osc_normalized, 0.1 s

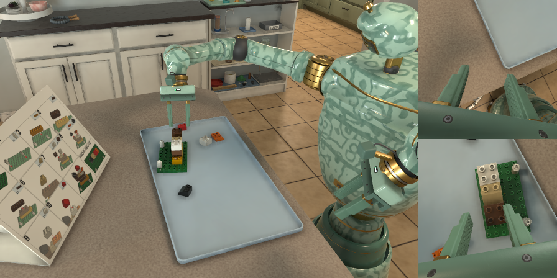R 551 -364 117, 21 46 -86, 91 -42 0, 44. L 427 196 186, 40 -41 -82, -71 -71 0, 50. Base. Camera 923 513 707, -40 -72 -57, -88 48 0

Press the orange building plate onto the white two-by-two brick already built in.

[-0.130, -0.015, -0.028, -0.021, 0.008, 0.080, 0.20, 0.000, 0.000, 0.000, 0.000, 0.000, 0.000, 0.09, 0.000, 0.000, 0.000]
